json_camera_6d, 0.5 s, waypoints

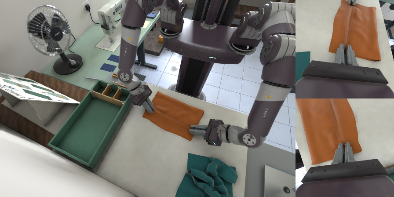R 15 53 724, 48 72 51, -60 69 -41, 9. L 208 142 657, -64 7 77, 47 -75 46, 11. Base. Camera 657, -4 -54 -84
{"right": {"position": [0.015, 0.053, 0.724], "rotation": [0.642, 0.106, -0.759, -0.598, 0.690, -0.409], "gripper": 0.009}, "left": {"position": [0.208, 0.142, 0.657], "rotation": [-0.607, -0.656, -0.447, 0.474, -0.751, 0.459], "gripper": 0.011}, "base": [0.000, 0.000, 0.000]}

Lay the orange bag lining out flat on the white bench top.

{"right": {"position": [0.010, 0.060, 0.721], "rotation": [0.644, 0.098, -0.759, -0.592, 0.692, -0.413], "gripper": 0.024}, "left": {"position": [0.203, 0.150, 0.654], "rotation": [-0.617, -0.650, -0.444, 0.464, -0.756, 0.463], "gripper": 0.030}, "base": [0.000, 0.000, 0.000]}
